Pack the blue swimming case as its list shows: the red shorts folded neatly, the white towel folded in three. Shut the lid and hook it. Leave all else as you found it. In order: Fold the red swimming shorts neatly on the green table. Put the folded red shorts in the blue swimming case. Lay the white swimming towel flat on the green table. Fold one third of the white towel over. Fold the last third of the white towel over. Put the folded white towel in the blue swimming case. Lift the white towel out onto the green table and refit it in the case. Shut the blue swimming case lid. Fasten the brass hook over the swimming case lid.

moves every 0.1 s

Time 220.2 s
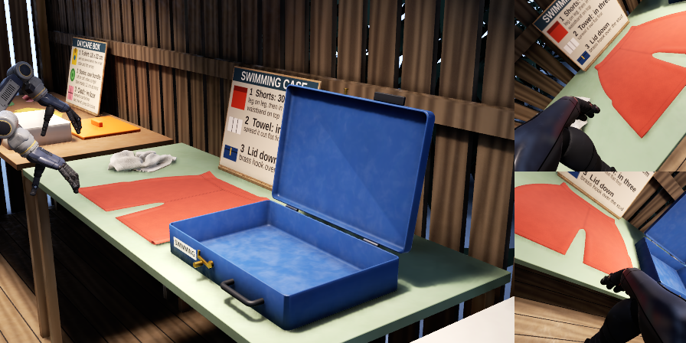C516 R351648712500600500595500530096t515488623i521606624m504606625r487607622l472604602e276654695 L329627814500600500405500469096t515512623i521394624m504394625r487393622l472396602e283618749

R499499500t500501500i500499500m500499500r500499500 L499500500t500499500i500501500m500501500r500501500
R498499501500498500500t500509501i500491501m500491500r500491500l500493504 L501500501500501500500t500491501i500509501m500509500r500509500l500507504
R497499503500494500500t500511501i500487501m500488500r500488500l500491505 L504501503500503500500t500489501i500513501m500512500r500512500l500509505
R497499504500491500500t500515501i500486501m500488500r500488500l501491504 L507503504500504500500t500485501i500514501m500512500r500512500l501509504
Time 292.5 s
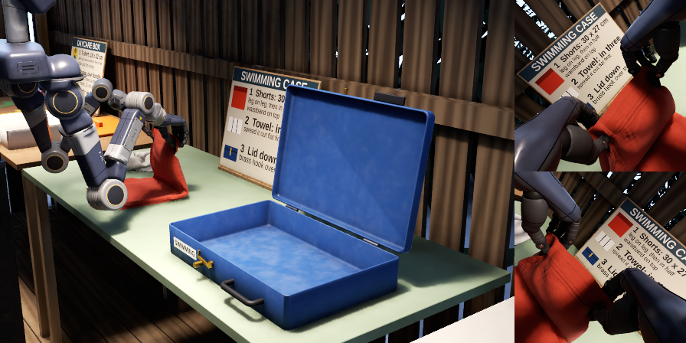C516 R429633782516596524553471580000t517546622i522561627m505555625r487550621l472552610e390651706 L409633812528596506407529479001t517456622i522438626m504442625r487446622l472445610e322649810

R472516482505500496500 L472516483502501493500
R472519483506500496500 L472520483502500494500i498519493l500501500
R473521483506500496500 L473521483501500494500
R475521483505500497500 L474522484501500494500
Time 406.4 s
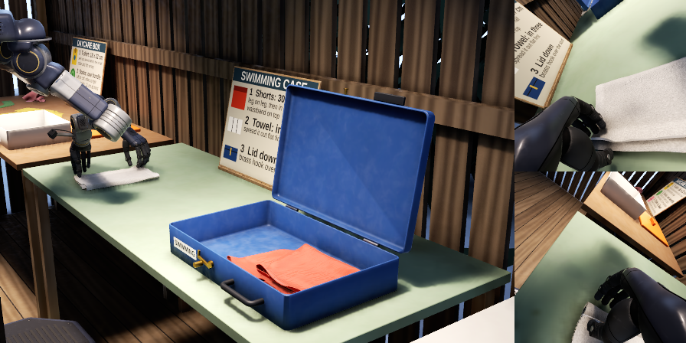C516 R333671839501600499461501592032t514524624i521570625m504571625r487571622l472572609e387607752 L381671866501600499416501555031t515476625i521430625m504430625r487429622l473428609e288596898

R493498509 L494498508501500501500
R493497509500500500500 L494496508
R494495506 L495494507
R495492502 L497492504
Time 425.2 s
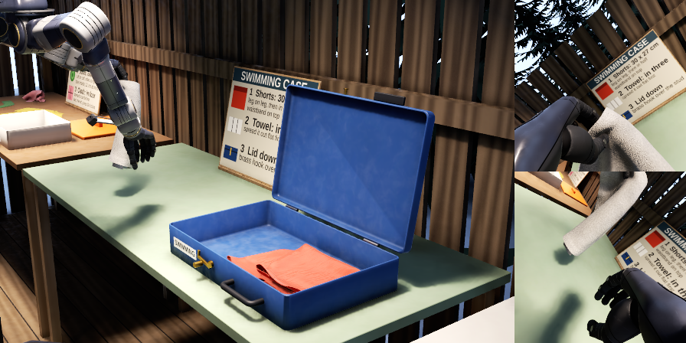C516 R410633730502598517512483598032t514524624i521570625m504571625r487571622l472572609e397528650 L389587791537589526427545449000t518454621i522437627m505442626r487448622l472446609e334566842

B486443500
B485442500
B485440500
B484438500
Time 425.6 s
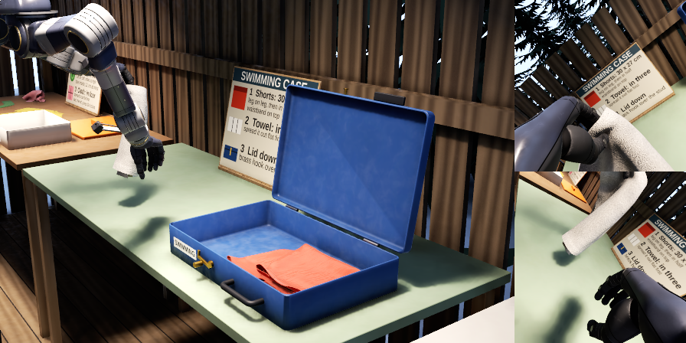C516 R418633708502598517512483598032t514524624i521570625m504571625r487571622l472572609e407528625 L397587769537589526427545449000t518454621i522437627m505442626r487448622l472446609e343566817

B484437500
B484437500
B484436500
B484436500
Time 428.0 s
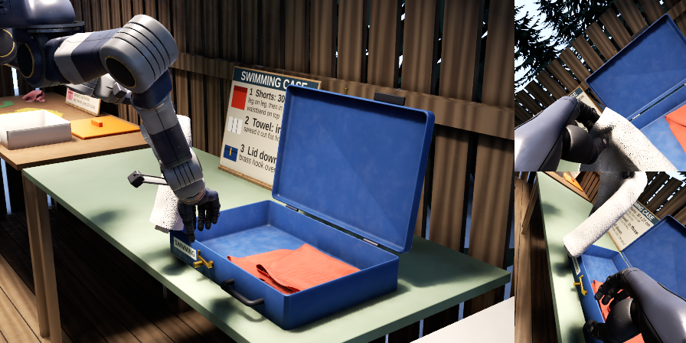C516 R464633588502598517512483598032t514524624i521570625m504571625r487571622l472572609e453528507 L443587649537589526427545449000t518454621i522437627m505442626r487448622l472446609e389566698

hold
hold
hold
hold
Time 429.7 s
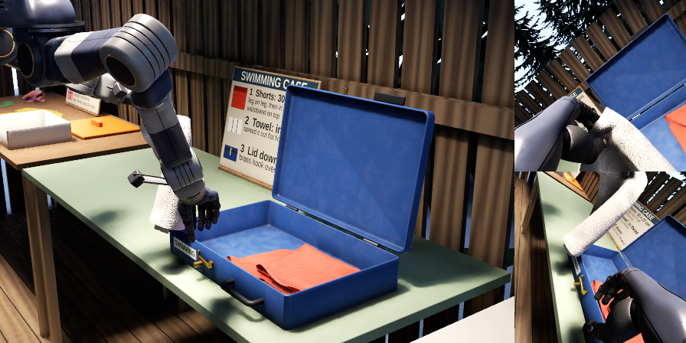C516 R464633589502598517512483598032t514524624i521570625m504571625r487571622l472572609e454528506 L443587649537589526427545449000t518454621i523437627m505442626r487448622l472446609e389566698

R499498500e500498502 L498508500e500509500
Re500498502 L498512500e500513500
Re499498503 L499514500e500515500
R498499501e499499503 L499515500e500516500
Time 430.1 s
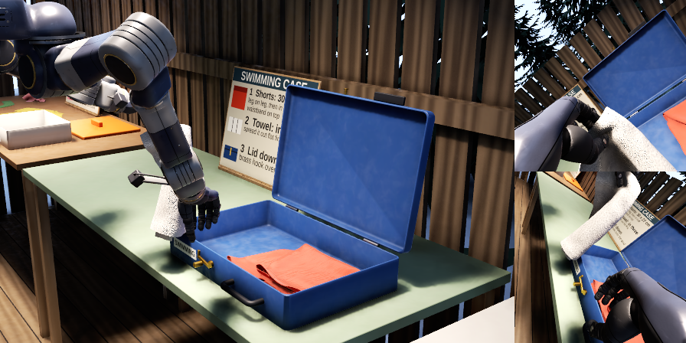C516 R464633589502598517512483598032t514524624i521570625m504571625r487571622l472572609e453527507 L443593649537589526427545449000t518454621i523437627m505442626r487448622l472446609e389571698

Re499499504 L498515500e500516500
R498500500e499499504 L498512500e500513501
Re499500503 L498508500e500509501
L498503500
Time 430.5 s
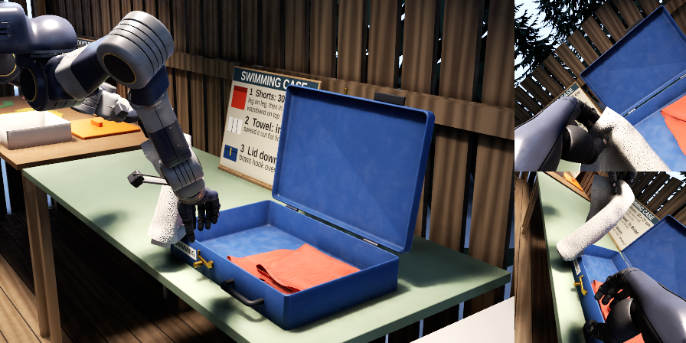C516 R464633589502598517512483598032t514524624i521570625m504571625r487571622l472572609e452527508 L443598649537589526427545449000t518454621i523437627m505442626r487448622l472446609e389577697

hold
hold
hold
hold
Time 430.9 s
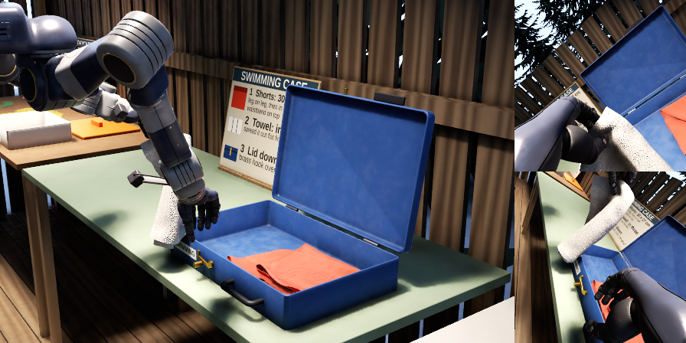C516 R464633589502598517512483598032t514524624i521570625m504571625r487571622l472572609e452527508 L443598649537589526427545449000t518454621i523437627m505442626r487448622l472446609e389577697

hold
hold
Re499503499
Re496506495
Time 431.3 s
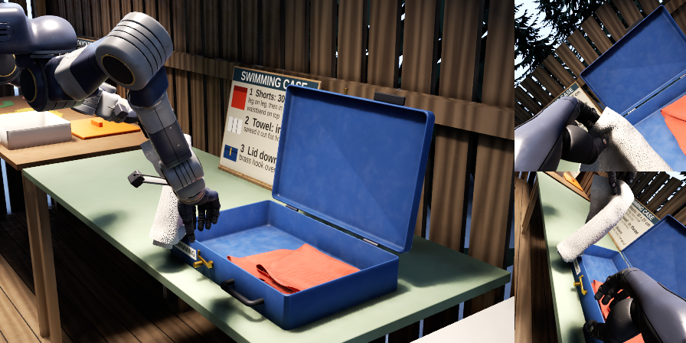C516 R464633589502598517512483598032t514524624i521570625m504571625r487571622l472572609e452527507 L443598649537589526427545449000t518454621i522437627m505442626r487448622l472446609e389577697

Re495508494
Re495507494
Re495507494
Re495507494
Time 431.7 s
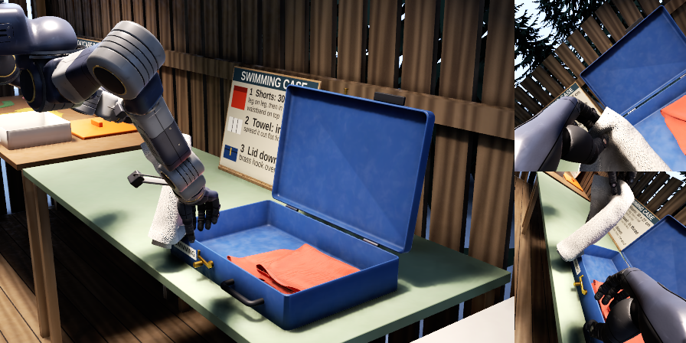C516 R464633589502598517512483598032t514524624i521570625m504571625r487571622l472572609e449530504 L443598649537589526427545449000t518454621i523437627m505442626r487448622l472446609e389577697

Re496506495
hold
hold
hold
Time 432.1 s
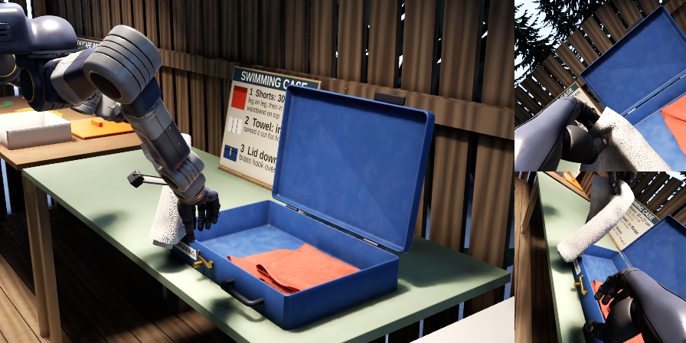C516 R464633589502598517512483598032t514524624i521570625m504571625r487571622l472572609e448532503 L443598649537589526427545449000t518454621i523437627m505442626r487448622l472446609e389577697

B501497500
B502489500
B503484500
B502487500
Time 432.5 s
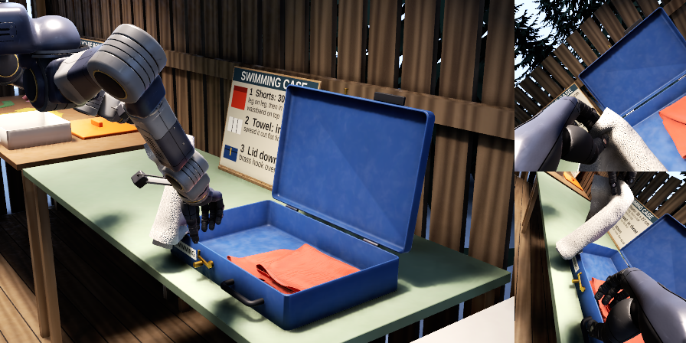C516 R467633586503598517512483598032t514524624i521570625m504571625r487571622l472572609e451532500 L446598646537589526427545449000t518454621i522437627m505442626r487448622l472446609e392577695

L501500497 B505495500
B514500500
B526501500
B536501500
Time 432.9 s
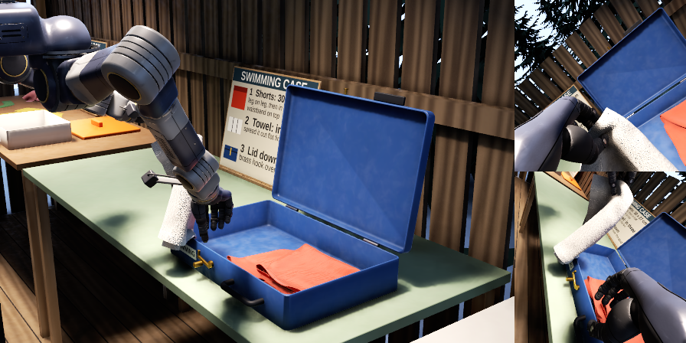C516 R473632589503598518512482598032t514524624i521570625m504571625r487571622l472572609e457532503 L451598650538589526427546449000t518454621i523437627m505442626r487448622l472446609e397577698

B541501500
B538500500
B529499500
B515499500
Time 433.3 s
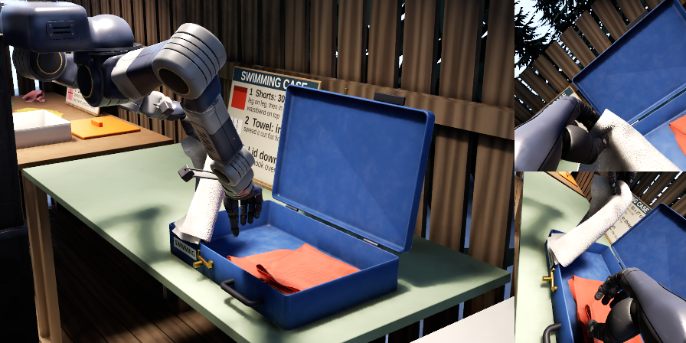C516 R489634599502599517512483598032t514524624i521570625m504571625r487571622l472572609e470532512 L468599660536590526427545449000t518454621i523437627m505442626r487448622l472446609e411577707

hold
hold
hold
hold
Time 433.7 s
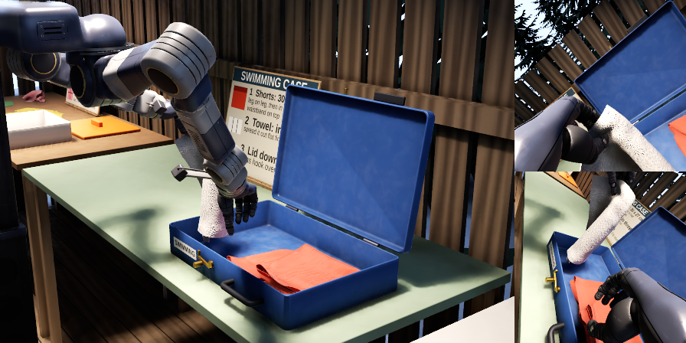C516 R485632597503598518512482598032t514524624i521570625m504571625r487571622l472572609e469532512 L464598658538589526427546449000t518454621i523437627m505442626r487448622l472446609e411577707

hold
hold
hold
hold
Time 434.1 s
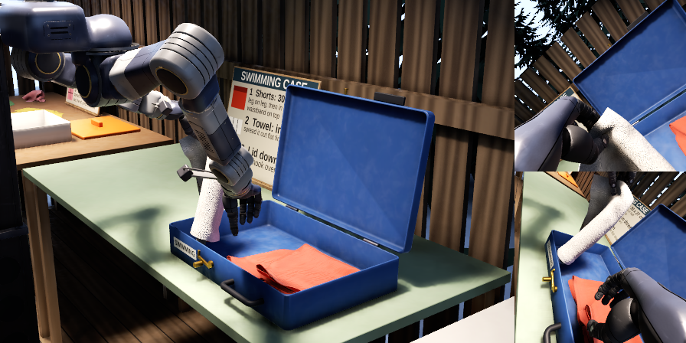C516 R487633599502598517512483598032t514524624i521570625m504571625r487571622l472572609e470532512 L466599659537589526427545449000t518455621i523437627m505442626r487448622l472446609e411577707

hold
hold
hold
hold
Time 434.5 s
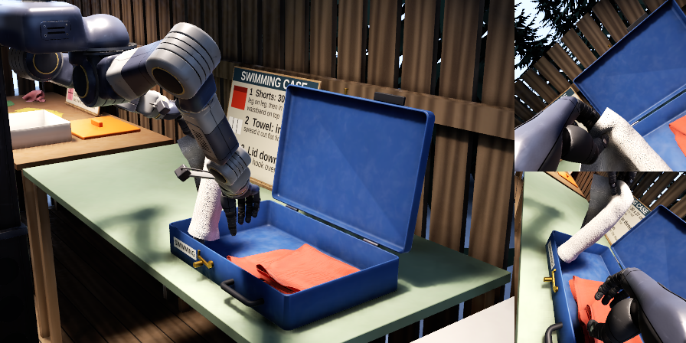C516 R487633598503598517512483598032t514524624i521570625m504571625r487571622l472572609e470532512 L465598659537589526427545449000t518454621i523437627m505442626r487448622l472446609e411577707

hold
hold
hold
L498499500
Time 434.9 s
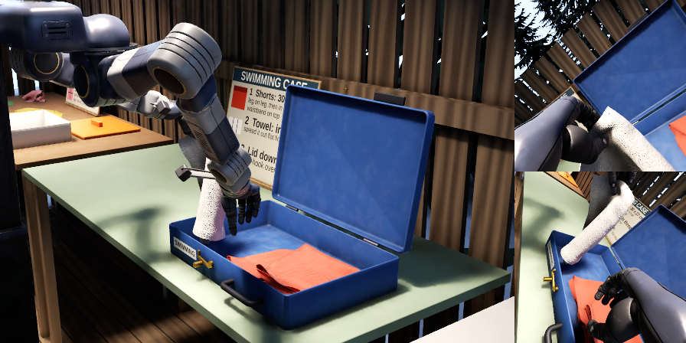C516 R487633598502598517512483598032t514524624i521570625m504571625r487571622l472572609e470532512 L465598659537589526427545449000t518454621i523437627m505442626r487448622l472446609e411577707

hold
hold
hold
hold
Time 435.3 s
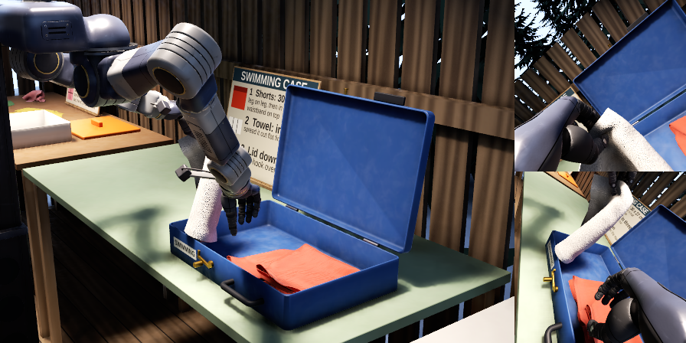C516 R487633598502598517512483598032t514524624i521570625m504571625r487571622l472572609e470532512 L466598659537589526427545449000t518454621i523437627m505442626r487448622l472446609e411577707

hold
hold
hold
hold
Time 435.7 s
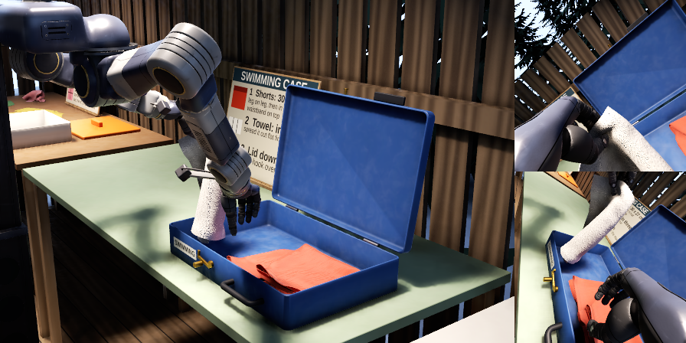C516 R487633598502598517512483598032t514524624i521570625m504571625r487571622l472572609e470532512 L466598659537589526427545449000t518454621i523437627m505442626r487448622l472446609e411577707

hold
hold
hold
hold
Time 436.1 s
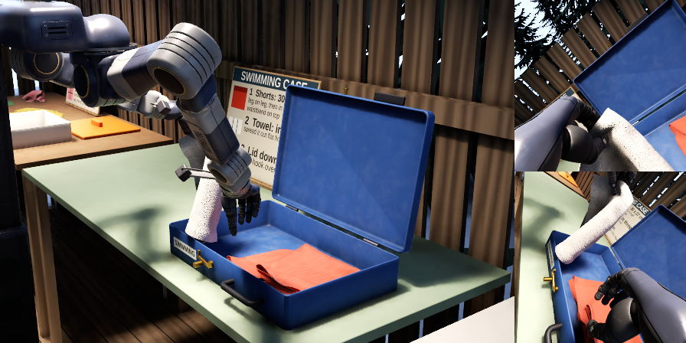C516 R487633598502598517512483598032t514524624i521570625m504571625r487571622l472572609e470532512 L466598659537589526427545449000t518454621i523437627m505442626r487448622l472446609e411577707

hold
hold
hold
hold
